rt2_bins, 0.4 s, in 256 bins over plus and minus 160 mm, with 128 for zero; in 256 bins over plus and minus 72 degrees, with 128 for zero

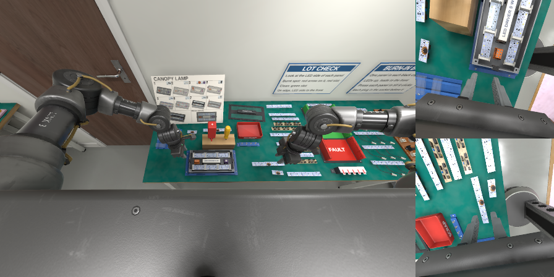R 355 -351 142, 0 0 -100, -100 -1 0, 27. L 410 125 85, 0 -17 -99, -100 0 0, 34. Base. Camera 116 0 782, 48 0 -88, 0 -100 0

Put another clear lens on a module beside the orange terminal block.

0 128 128 128 128 128 128 192 163 175 130 141 128 127 176 128 128 128
